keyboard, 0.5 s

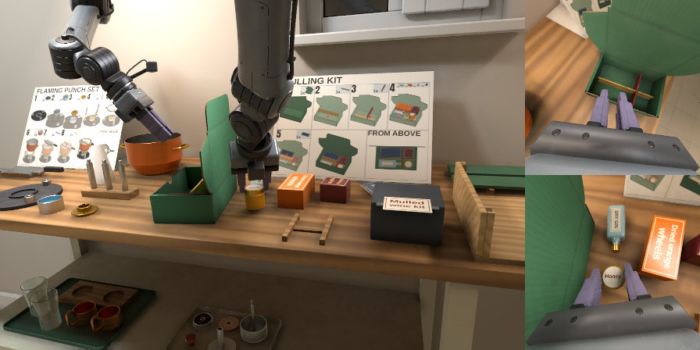R -35 270 803, -7 79 61, 99 0 11, 41. L -242 170 907, 61 79 2, 3 0 -100, 18. Base. Camera 336, -2 30 95, 100 6 0

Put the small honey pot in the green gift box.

R> a13 r56 s37 e1 x5
